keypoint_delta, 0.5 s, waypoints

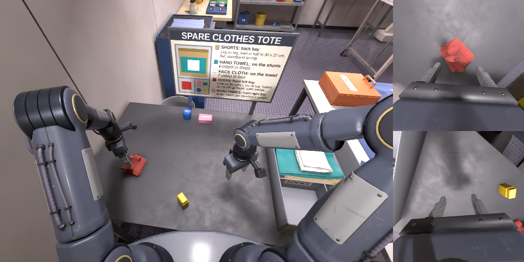R 152 603 319, 0 100 0, -88 0 -48, 62. L -320 678 441, 11 99 -6, 41 -10 -91, 86. Base. Head 0 49. Camera 785, 0 75 66, 100 0 0

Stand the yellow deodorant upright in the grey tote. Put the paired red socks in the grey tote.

R500500500 L516499496454508483520497525 B500500500 E500499
